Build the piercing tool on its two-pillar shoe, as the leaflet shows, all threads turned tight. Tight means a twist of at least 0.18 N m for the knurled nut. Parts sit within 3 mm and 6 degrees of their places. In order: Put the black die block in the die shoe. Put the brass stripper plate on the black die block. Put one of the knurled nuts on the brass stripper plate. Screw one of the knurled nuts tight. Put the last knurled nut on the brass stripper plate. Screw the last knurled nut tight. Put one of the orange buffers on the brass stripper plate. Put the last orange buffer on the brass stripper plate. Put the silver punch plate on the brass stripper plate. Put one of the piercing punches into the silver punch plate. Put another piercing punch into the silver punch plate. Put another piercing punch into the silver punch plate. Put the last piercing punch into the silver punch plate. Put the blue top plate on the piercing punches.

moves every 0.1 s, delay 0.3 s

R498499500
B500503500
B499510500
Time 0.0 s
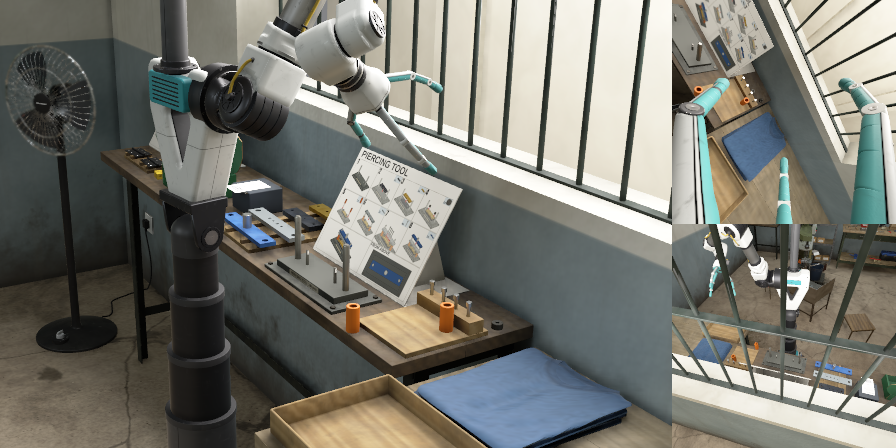C520 R532602671555561557583468454175t500404700i583548700m417548700e501511706

B498520500
B497531500
R493496506 B496541499
B496549499
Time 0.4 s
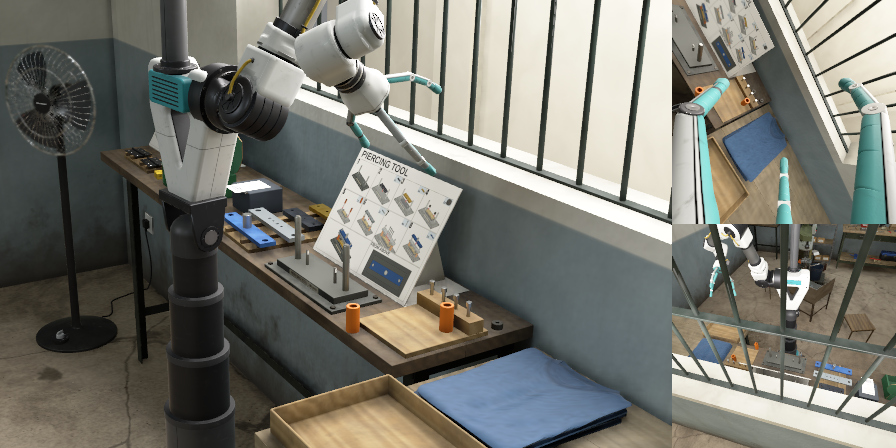C520 R530603673554561558583469454175t500404700i583548700m417548700e498511709

B495555499
B494560499
B494564499
B494567499
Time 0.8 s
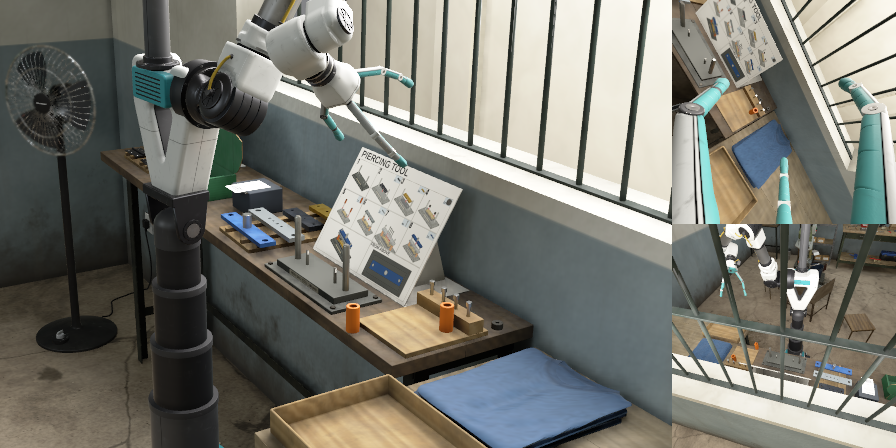C520 R515602688555561557583468454175t500404700i583548700m417548700e483510725

B494569499
B493569500
B494567500
B494564499
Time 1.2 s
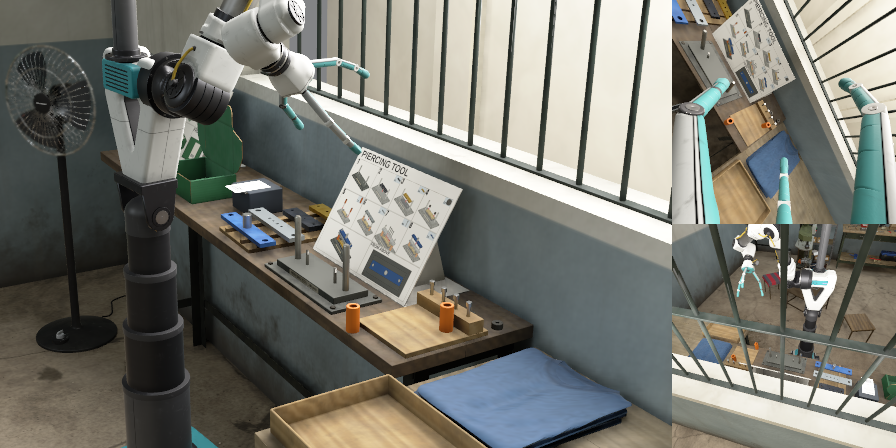C520 R495602708555561557583468454175t500404700i583548700m417548700e463510744

B495559499
B495553499
B496545499
B496536500
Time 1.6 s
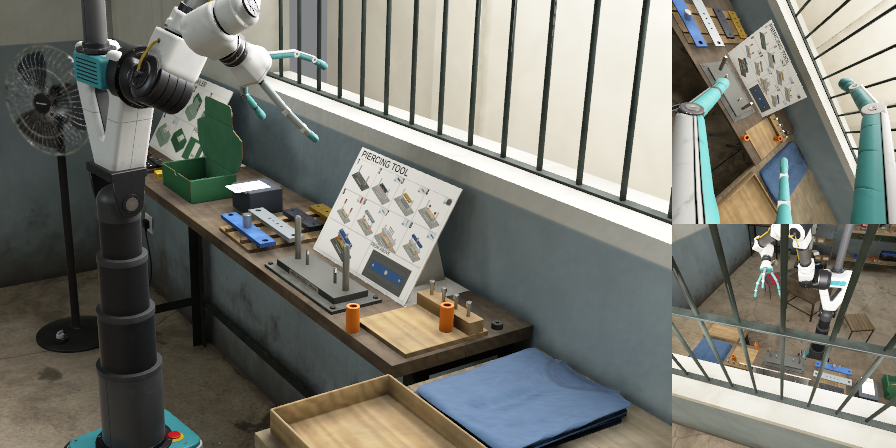C520 R475602728555561557583468454175t500404700i583548700m417548700e445511763

B497527500
B498517500
hold
hold
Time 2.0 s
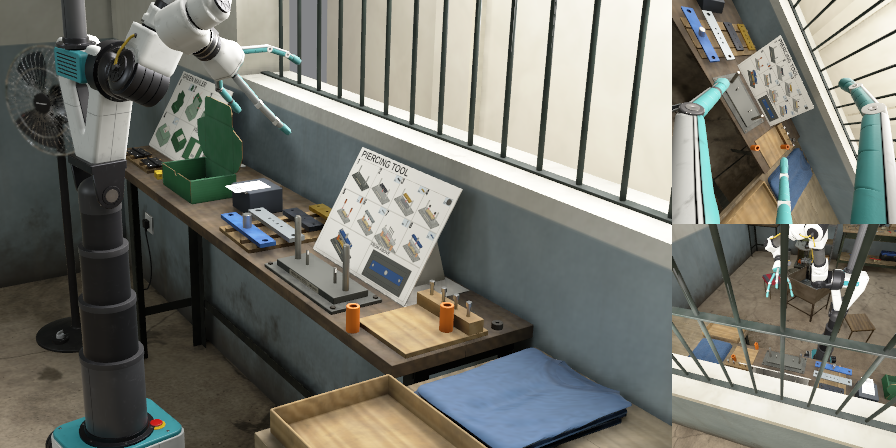C520 R463602740555561557583468454175t500404700i583548700m417548700e434511773

hold
hold
hold
hold
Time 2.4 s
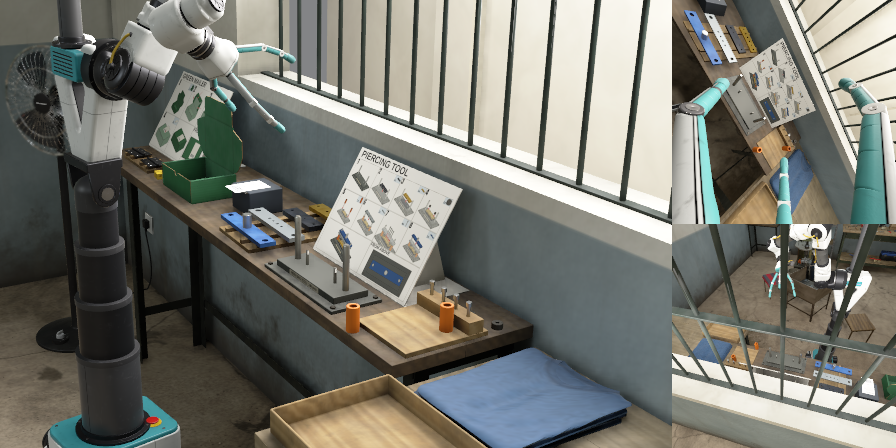C520 R463603740555561557583468454175t500404700i583548700m417548700e433511774

hold
hold
hold
hold
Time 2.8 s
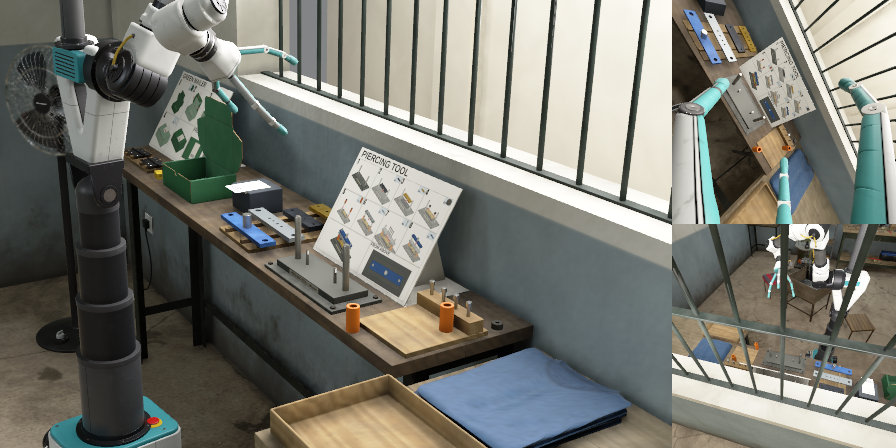C520 R463603740555561557583468454175t500404700i583548700m417548700e432511775

hold
hold
R498499500
R497499499499501501500
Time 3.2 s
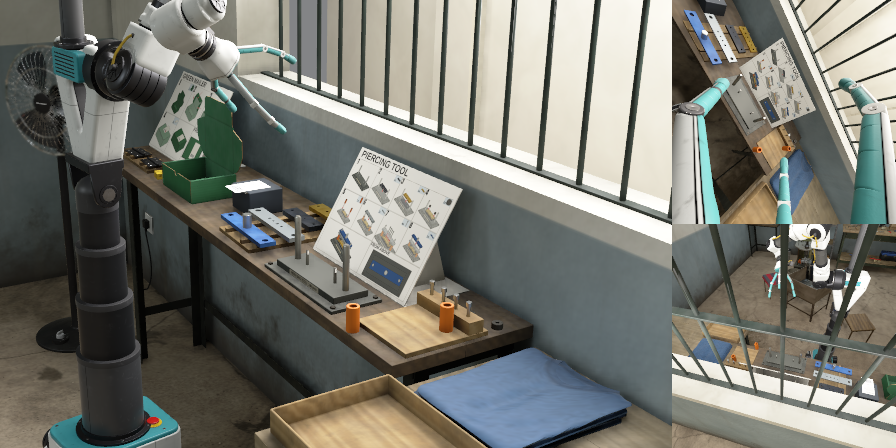C520 R463602741555561557583468454175t500404700i583548700m417548700e432511775

R497499498499502501500
R496499496498503502500
R496500495498504503500e510506502
R495500493497504504500e513508504
R495500491497505504500e515509505
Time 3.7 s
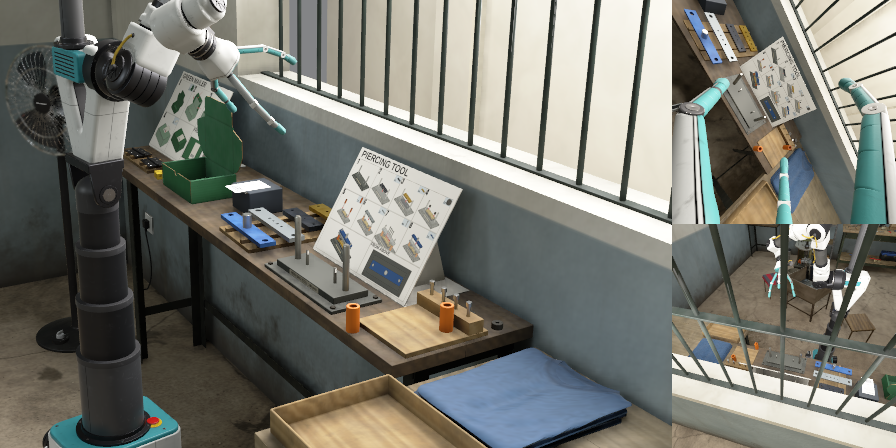C520 R463603740555562556582469453175t500404700i583548700m417548700e433511776

R494499490496506505500e515509506
R493499489495507505500e516510507
R492498488495508506500e517512509
R491498487494509506500e518514510
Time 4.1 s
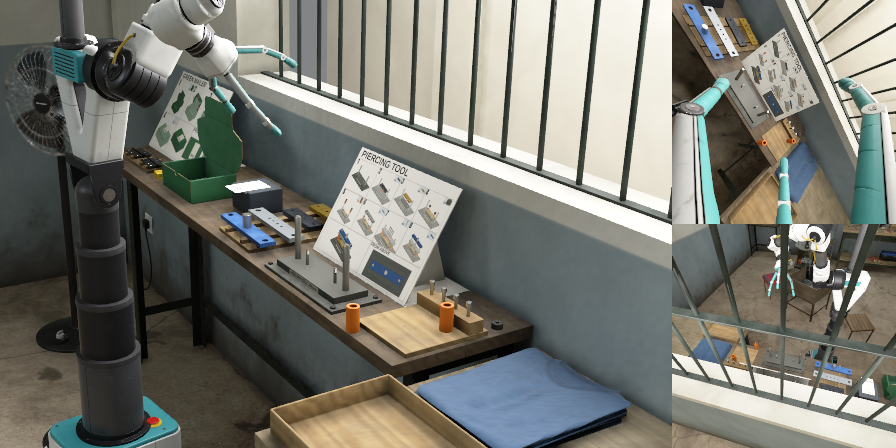C520 R462603737555566551581471450175t500404700i583548700m417548700e436514779

R491497486493509507500e519516512
R490495485492510507500e520517513
R489494485492511507500e521520514
R489492485491512507500e522522515
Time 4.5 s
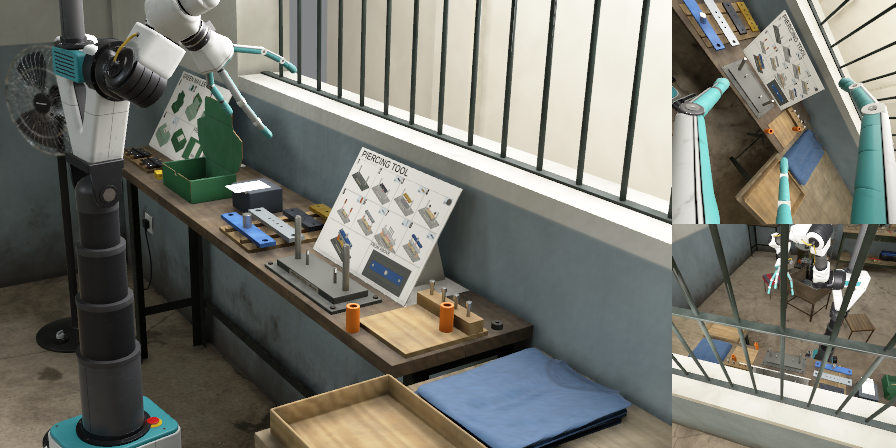C520 R459604732555573541578473444175t500404700i583548700m417548700e442518784

R488491485490513507500e523525516
R488489486489513507500e524527517
R488487486489514507500e524529517
R488484487488514507500e524532518
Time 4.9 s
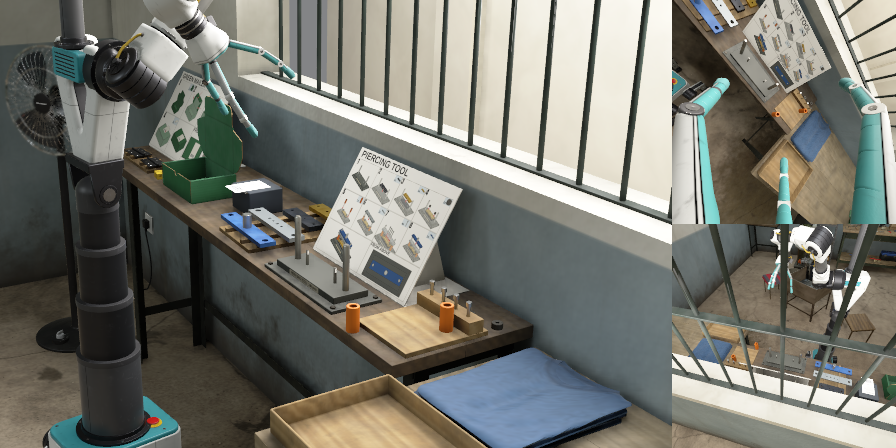C520 R456602726553581526573473436175t500404700i583548700m417548700e448525790

R488482488487514507500e524535518
R489480490486514506500e524538519
R490478493485515506500e523541519
R490475495483515505500e522544520
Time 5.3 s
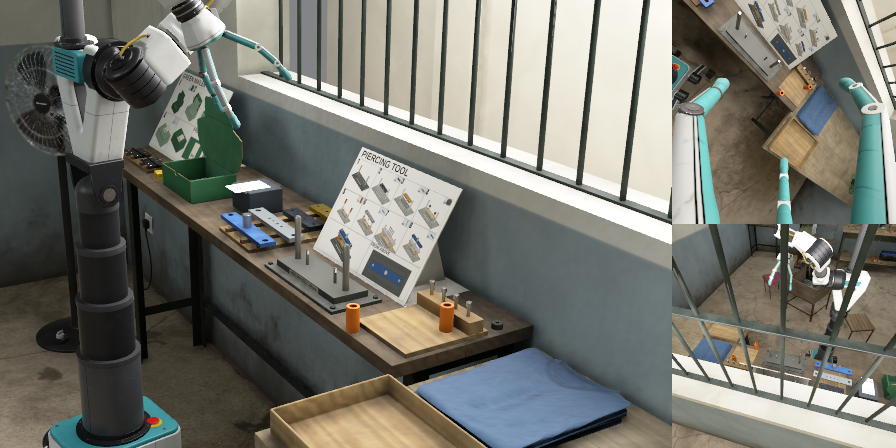C520 R452598720548588506564470429175t500404700i583548700m417548700e456535797

R491473498482515505500e520547519
R493472502481514504500e519551518
R495471505481514503500e518553516
R497470510480513502500e517557516
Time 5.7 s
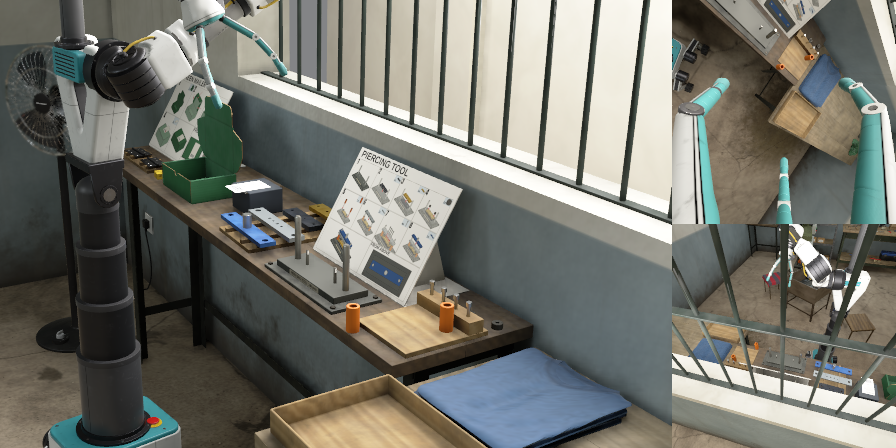C520 R449591715541590482553461425175t500404700i583548700m417548700e463549805

R498469514479513501500e514559515
R500470519478511500500e512563514
R502471524477510499500e509565511
R505473529476509499500e506570510
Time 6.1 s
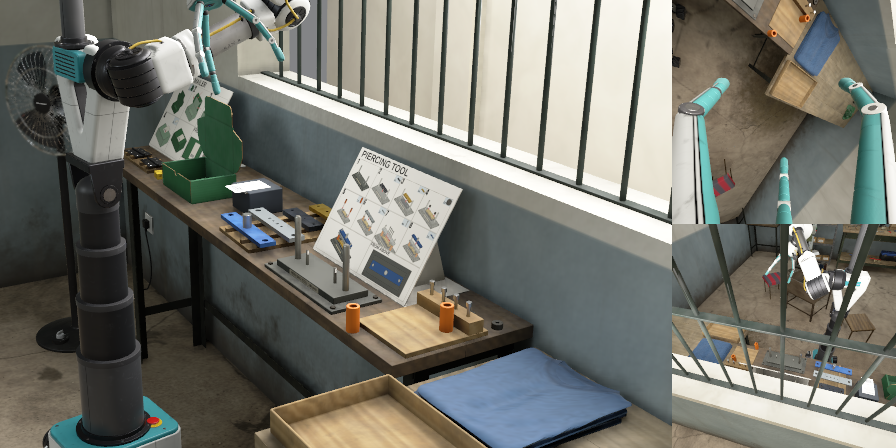C520 R447581715532584456543445428175t500404700i583548700m417548700e468568811

R507475533476508498500e502571509
R509478538475506498500e499573505
R511482543475504497500e495575503
R512487548475502496500e492574498
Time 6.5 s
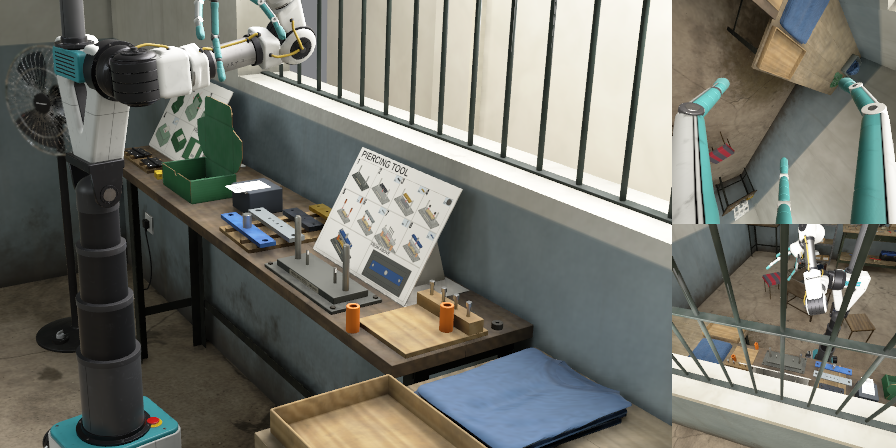C520 R449571722525568431535427441175t500404700i583548700m417548700e470590816

R513493552475500496500e487575496
R513499555475498496500e483576492
R513505558475495496500e478576490
R512512560476493496500e474575486
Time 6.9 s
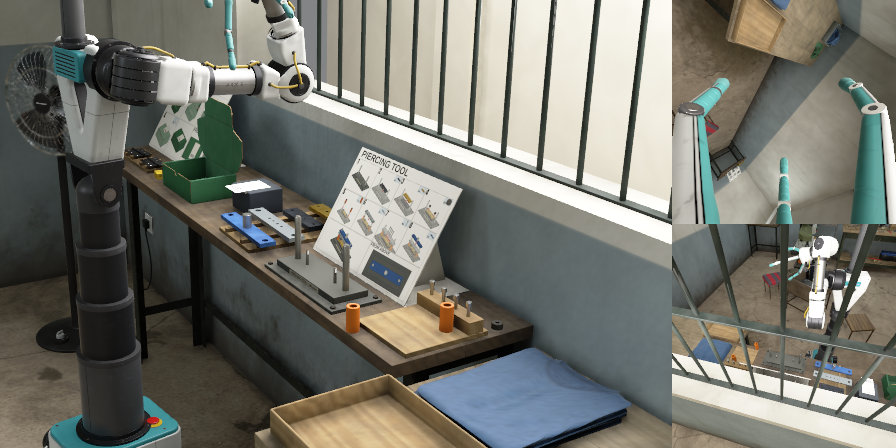C520 R453563736524543413529411464175t500404700i583548700m417548700e468615816

R511519560476491496500e471573481
R512524555476490495500e472571469
R517525544476490491500e481565449
R523522528477490488500e494553429
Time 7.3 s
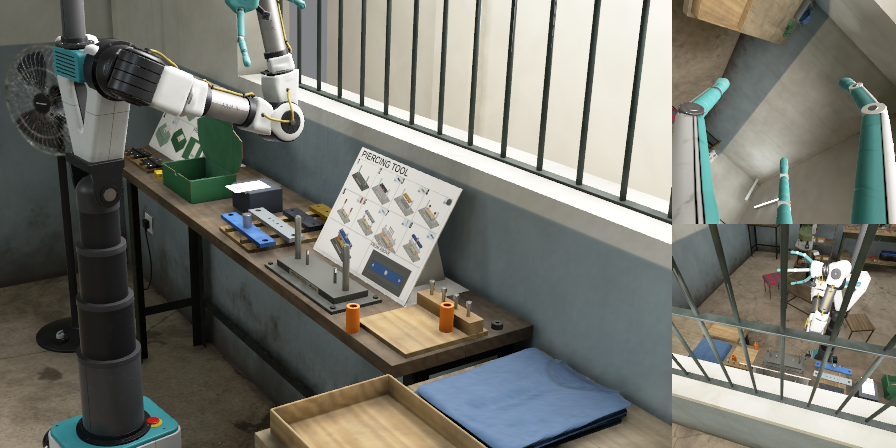C520 R459564755530515406526404493175t500404700i583548700m417548700e459641812

R528517514478490487500e504538416
R529513506480489488500e509525411
R529512504480489490500e508514410
R528513506480487492500e506506410
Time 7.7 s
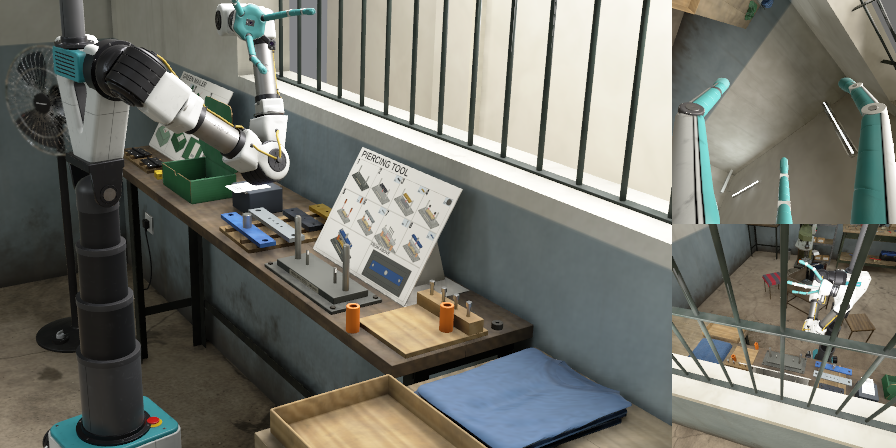C520 R466570769540484410515404523175t500404700i583548700m417548700e455660792

R527516507480486494500e502500411
R526519507481485496500e500493412
R526522508481485498500e498485414
R529526512481482501500e497477417
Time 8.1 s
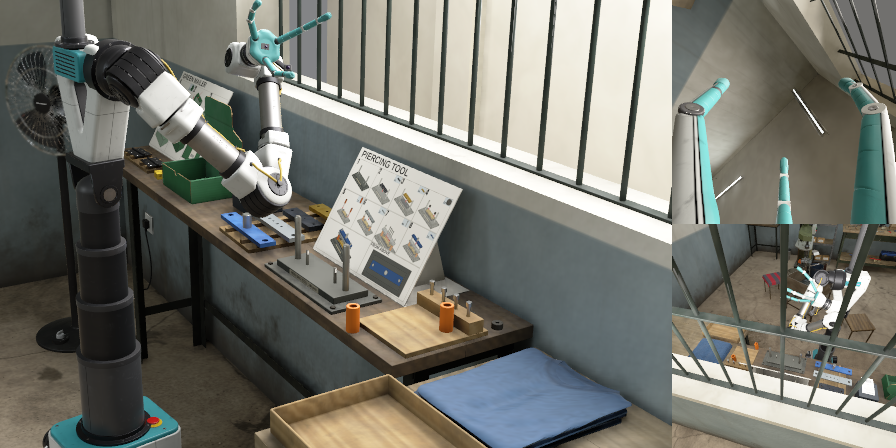C520 R477573772548458423499412547175t500404700i583548700m417548700e458664761

R537535530482474507500e499473432
R542543561488463515500e505477464
R539549593495455521500e512486500
R526552617501451525500e516493527
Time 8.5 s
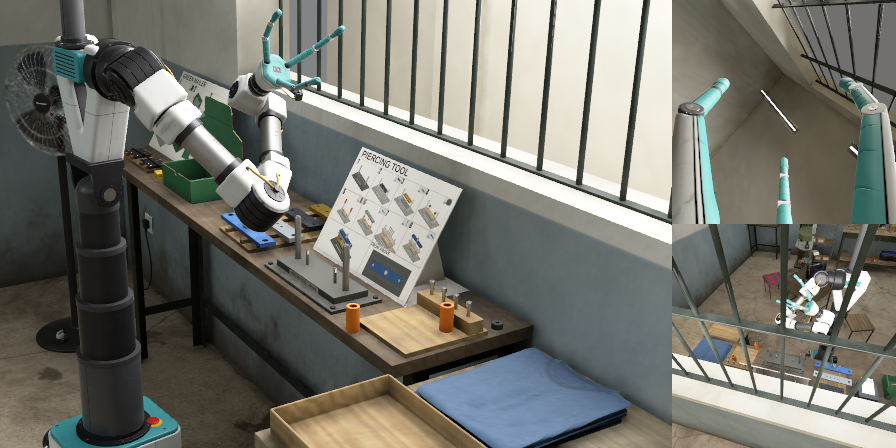C520 R488580776560442445486425564175t500404700i583548700m417548700e457657734

R509554629503451527500e519495538
R490556631503452528500e519492541
R473559628501454529500e519487540
R458563621499457530500e519484539
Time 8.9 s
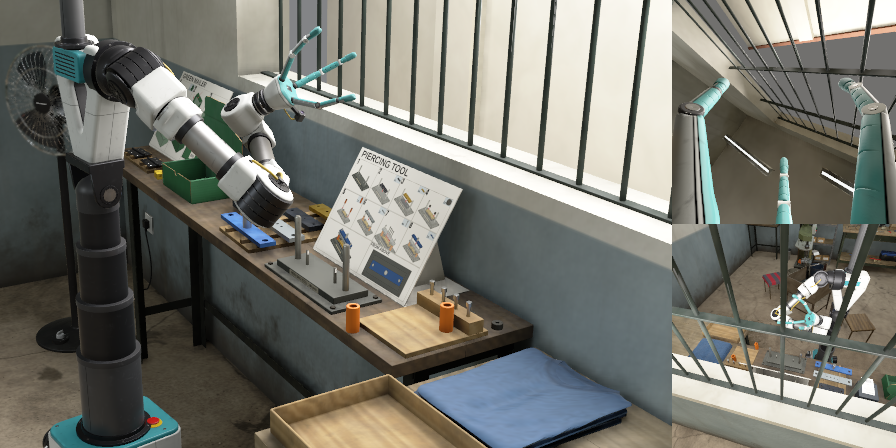C520 R503598809589456487471424558175t500404700i583548700m417548700e462655740

R448568611497460531500e519480537
R447568593495466531500e520476532
R460562566494475531500e519473522
R480550538493486530500e518472510
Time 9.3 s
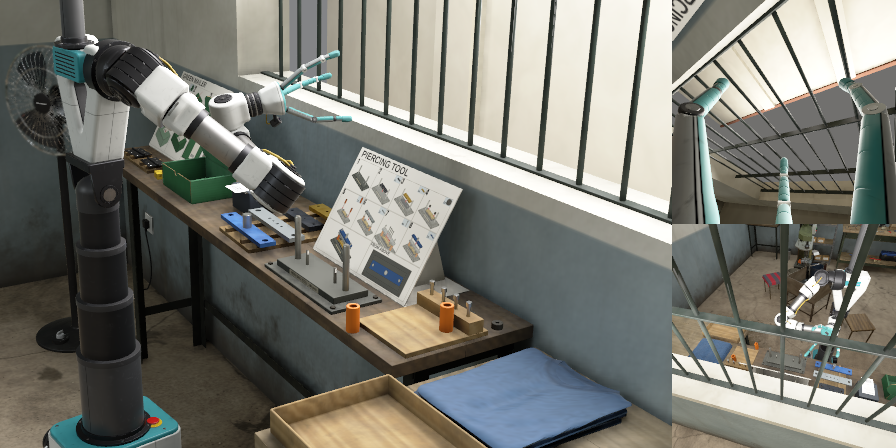C520 R496621855593487534473413541175t500404700i583548700m417548700e468651755

R500538515493495528500e516472499
R512527501493501526500e515473491
R517521492494504524500e512475487
R517517488494506523500e511477486
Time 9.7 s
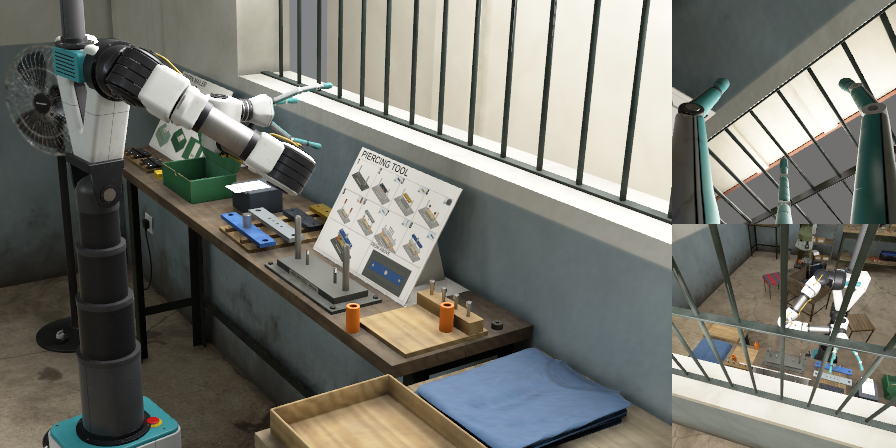C520 R484644878580521556494409542175t500404700i583548700m417548700e473643762

R513515485495506522500e509478486
R509512484495507521500e509479486
R506511483495507521500e508479486
R503510483495506520500e506480487
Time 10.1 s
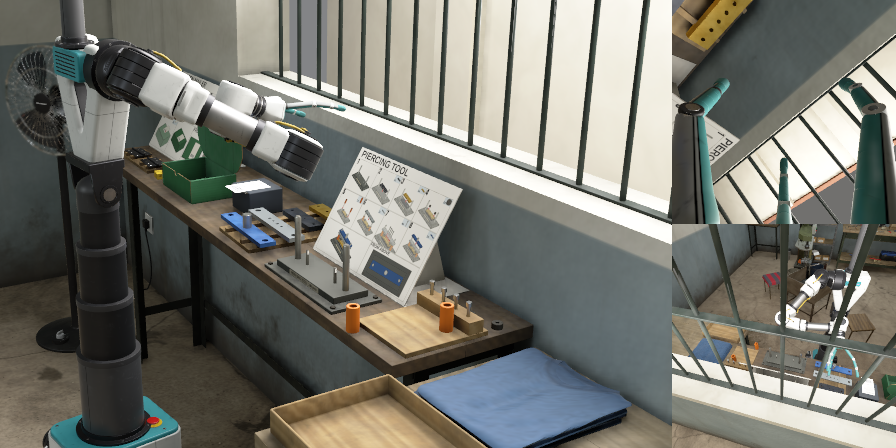C520 R490654875573546551521414547175t500404700i583548700m417548700e477635759

R499508483495506519500e506481487
R496507483496506518500e505482487
R494505483496506516500e504484488
R492504484496505516500e503486489
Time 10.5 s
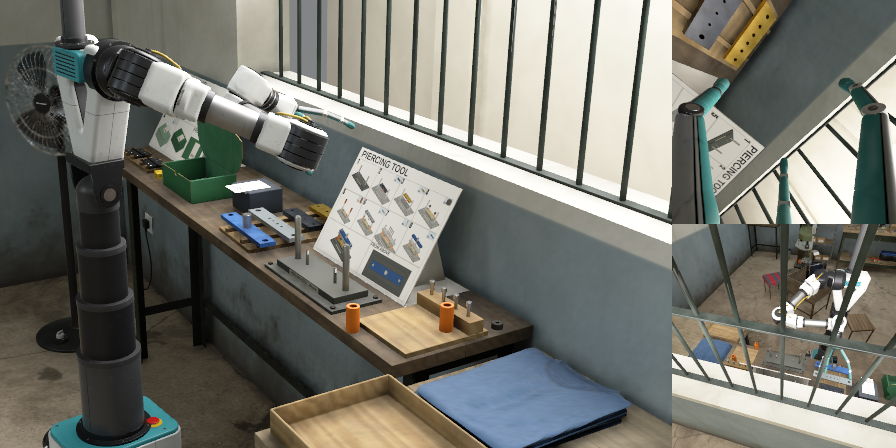C520 R492659869563565543544425548175t500404700i583548700m417548700e479629755

R491502485496505515500e504484488
R490501485497505514500e503486488
R489500486497505513500e502488490
R488499486497504512500e501489489
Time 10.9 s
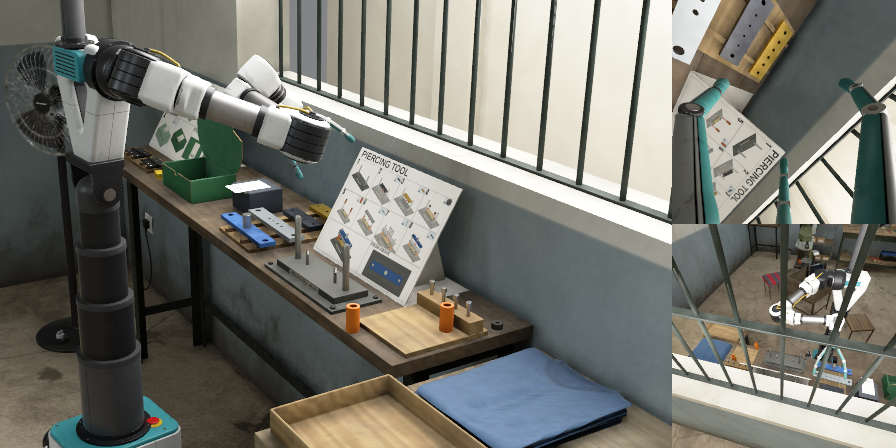C520 R489663862552578536561437548175t500404700i583548700m417548700e480624752

R488499487497503511500e501489489
R488499488497503510500e501490490
R489498489498503509500e501489490
R490497490498503509500
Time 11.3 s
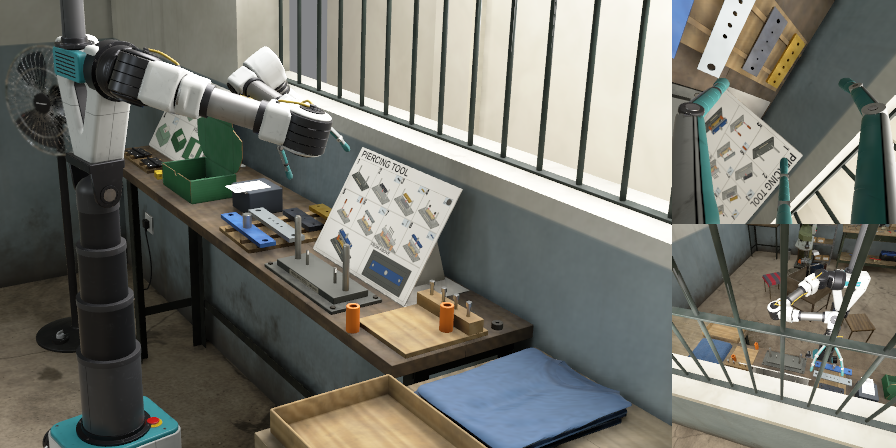C520 R485664857541586531572449546175t500404700i583548700m417548700e481620749

R490498491498502508500
R490497492498502507500
R491498494498502505500
R492497495498502504500
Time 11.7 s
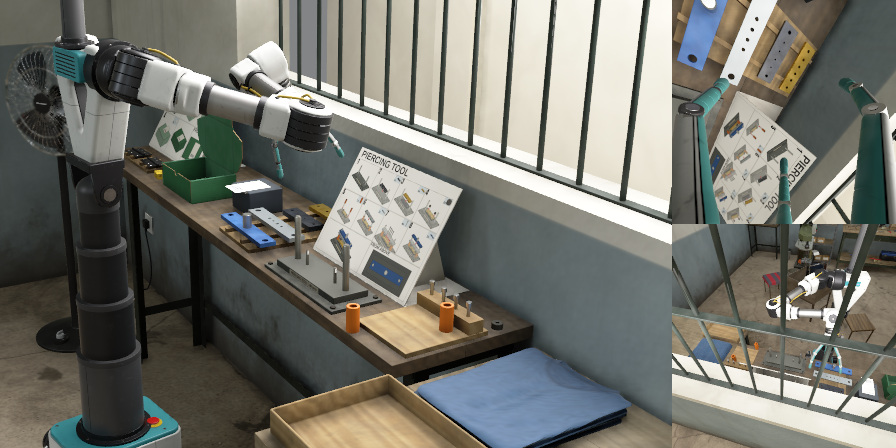C520 R482664853533590528579458545175t500404700i583548700m417548700e482617747

R494498496499501503500
R495498497499500503500
hold
R497499499
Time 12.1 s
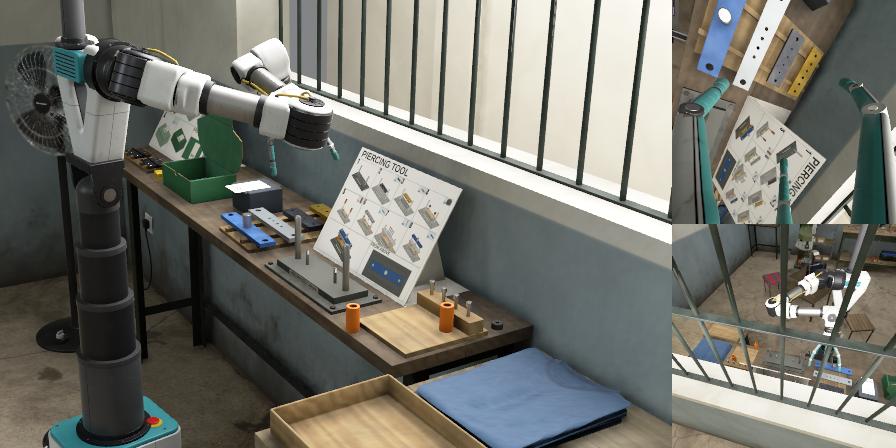C520 R479663851527593525582464544175t500404700i583548700m417548700e482616747

hold
hold
hold
hold
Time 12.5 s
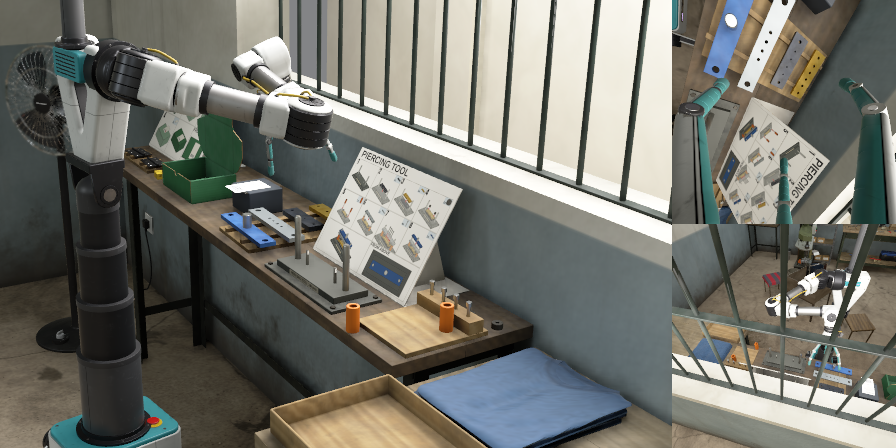C520 R478663850525594525583466544175t500404700i583548700m417548700e482615746

R497498500
R497497501
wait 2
R498499500
R498499500
hold
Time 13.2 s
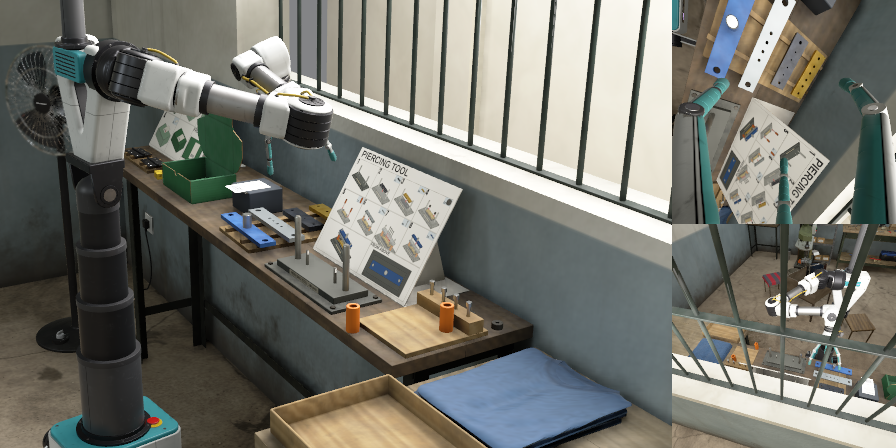C520 R477663850525594524583466544175t500404700i583548700m417548700e482615747

R499496502t500504500i497498500m503498500
R500489508498501502500t500509500i492495500m508495500
R501485517496501504500t500512500i490494500m510494500
R503490530493500508500t500511500i490495500m510495500e506489540
R505503539490500510500t500511500i490495500m510495500
R506522544488500512500t500511500i490495500m510495500
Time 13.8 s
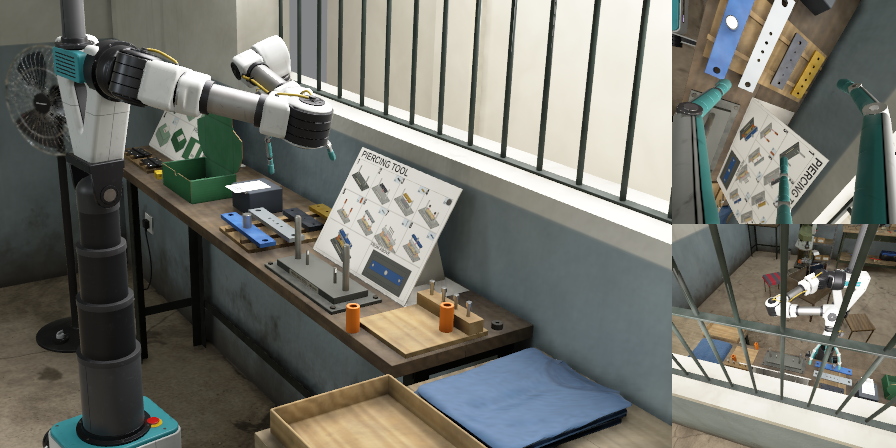C520 R478661851524594524584467544165t500411700i577544700m423544700e483614750

R506539544488500512500t500511500i491494500m509494500
R505552540489500511500t500511500i491494500m509494500
R504559534492500508500t500511500i491494500m510494500
R503563527494500506500t500511500i490495500m510495500
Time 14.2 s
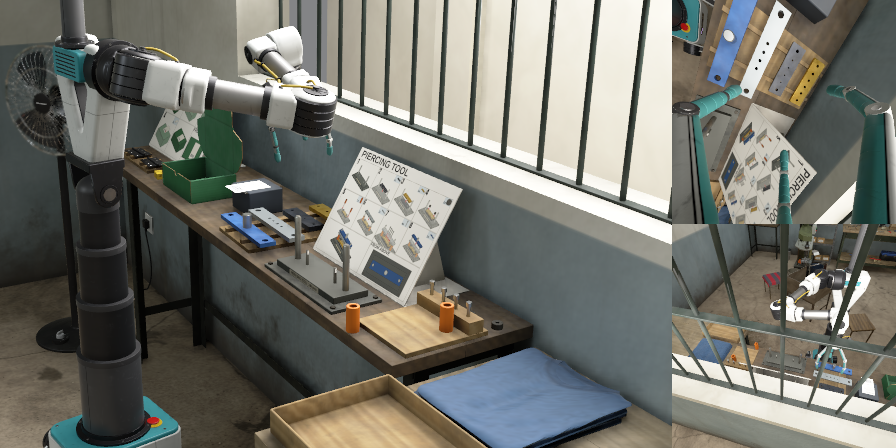C520 R479664863512598512587483547135t500426700i564537700m436537700e483614769

R502564521496500504500t500511500i490495500m510494500e489525524
R501561515498500502500t500511500i490494500m510494500e490524517
R500555510t500511500i490494500m510494500e491522510
R499544505t500507499i491494499m509495499
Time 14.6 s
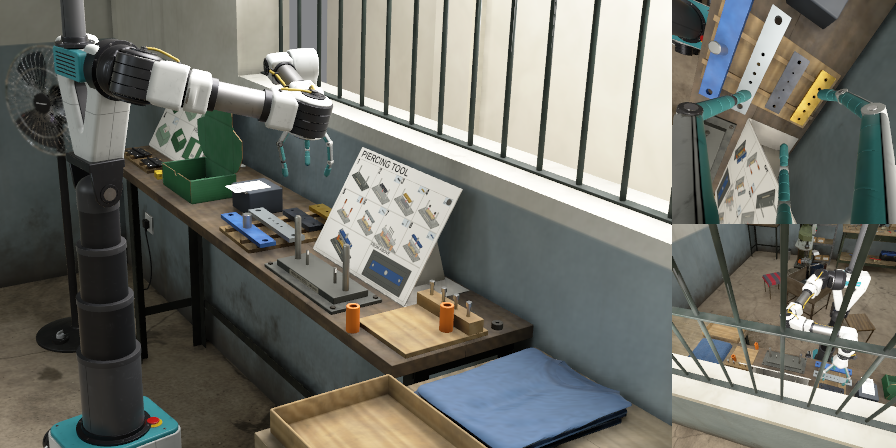C520 R480685874501600501588498548106t500441700i552530700m449530700e480622782

R499530502t500501500i499500500m501500500
R499517501t500501500i499500500m501500500
Rm499500500
R499501500t500501500i499499500
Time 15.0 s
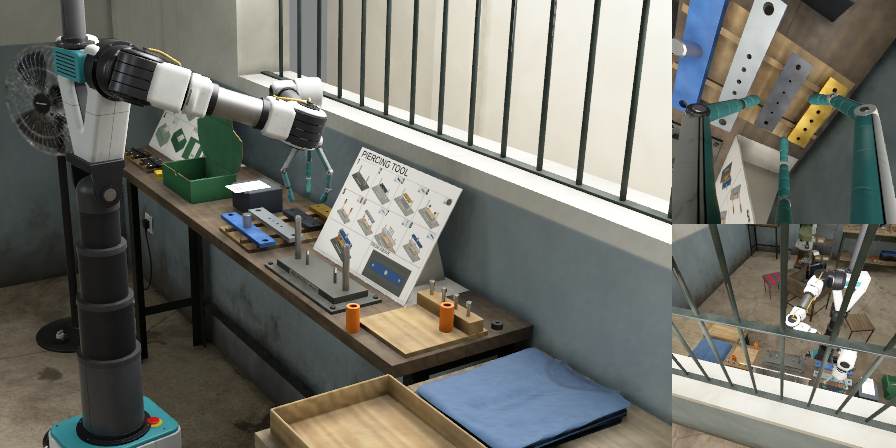C520 R481703877500600500588500548079t500454699i540523699m461523699e477629785

hold
hold
hold
hold
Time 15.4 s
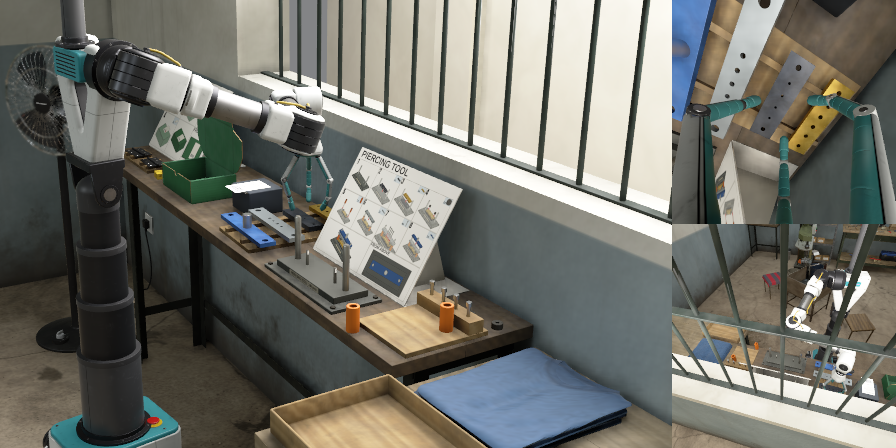C520 R481706878500600500588500548080t500454700i540523700m460523699e477630785

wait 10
R498505502
R497512504499500500500
R497520504
R497522503
